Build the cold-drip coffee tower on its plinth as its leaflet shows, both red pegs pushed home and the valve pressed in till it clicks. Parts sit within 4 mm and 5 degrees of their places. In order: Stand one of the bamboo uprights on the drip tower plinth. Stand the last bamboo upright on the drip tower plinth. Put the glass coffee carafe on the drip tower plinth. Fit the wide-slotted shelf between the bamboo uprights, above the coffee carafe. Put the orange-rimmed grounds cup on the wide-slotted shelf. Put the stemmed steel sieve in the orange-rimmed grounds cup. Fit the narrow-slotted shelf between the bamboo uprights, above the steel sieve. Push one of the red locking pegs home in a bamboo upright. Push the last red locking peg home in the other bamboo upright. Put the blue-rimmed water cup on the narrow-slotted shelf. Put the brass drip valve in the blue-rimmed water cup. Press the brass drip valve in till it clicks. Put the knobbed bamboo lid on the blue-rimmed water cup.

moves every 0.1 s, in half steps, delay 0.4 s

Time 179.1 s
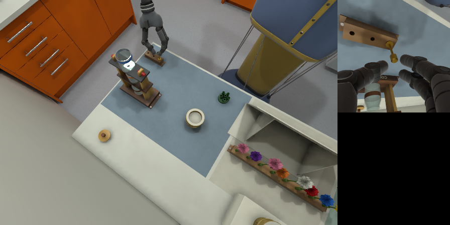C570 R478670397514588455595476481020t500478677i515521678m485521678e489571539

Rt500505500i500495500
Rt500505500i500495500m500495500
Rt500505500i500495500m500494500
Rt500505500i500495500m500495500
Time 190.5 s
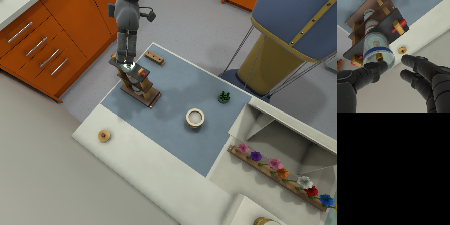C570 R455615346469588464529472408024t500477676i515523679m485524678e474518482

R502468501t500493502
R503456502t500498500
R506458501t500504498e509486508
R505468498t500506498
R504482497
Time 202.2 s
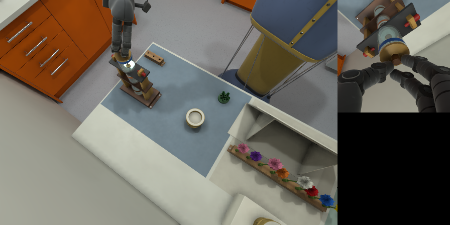C570 R451611352467588467532478408002t500488677i515522679m485504677e473522486

Ri500498499m500511501
R504496500i500495499
Ri500494500
hold
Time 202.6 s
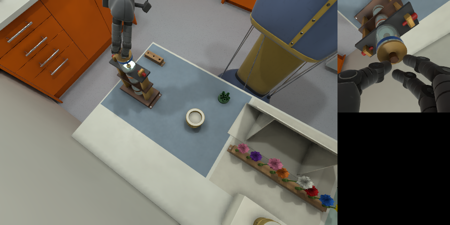C570 R452610351467588467532478408016t500482677i515527679m485512678e473521485

R504496500t500495500i500502500m500505500
R509488508t500487500i500512500m500513500
R517478514t500481500i500519500m500520500
R526464524
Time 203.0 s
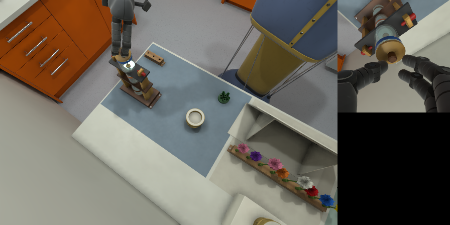C570 R452609351467588467532478408021t500478677i515523678m485520678e473521485

R532454532t500491500e515490538
R543442542e520486546
R549434548e524486548
R547436547e522488547
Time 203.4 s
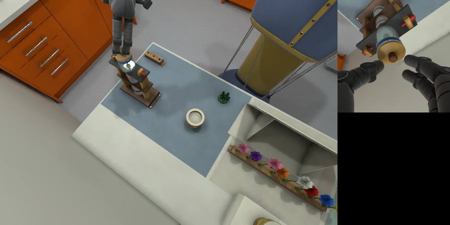C570 R454607353467588467532477408048t500464677i515535678m485534679e474520488

R543442542e520490541
R533456530e523480533
R523470520e523476524
R513482510e516482516
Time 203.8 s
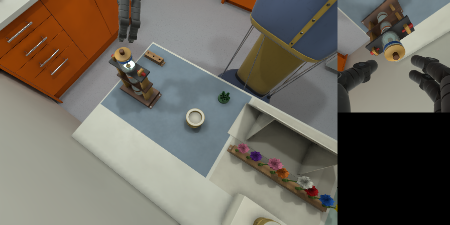C570 R462595362467588466532477408060t500459677i515541678m485541678e479517498

hold
hold
hold
hold
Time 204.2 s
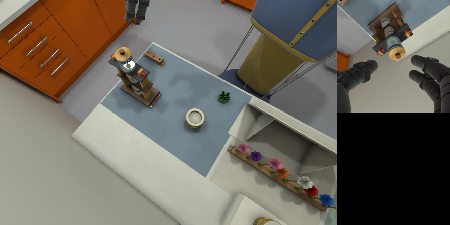C570 R468587368467588467532477408060t500459677i515541678m485541678e484511502

hold
hold
hold
hold
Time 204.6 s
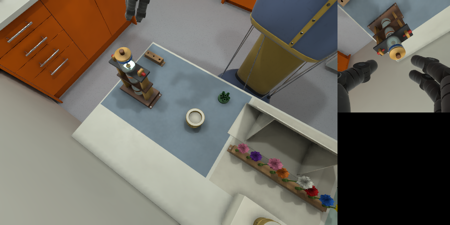C570 R468587368467588467532477408060t500459677i515541678m485541678e484511502

hold
hold
hold
hold
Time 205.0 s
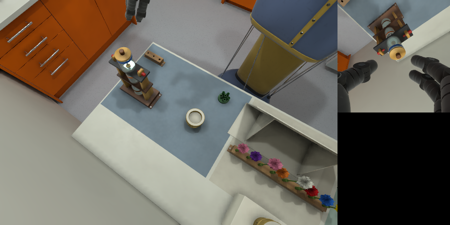C570 R468587368467588467532477408060t500459677i515541678m485541678e484511502

hold
hold
hold
hold
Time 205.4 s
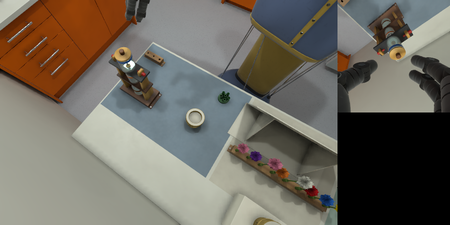C570 R468587368467588467532477408060t500459677i515541678m485541678e484511502

done
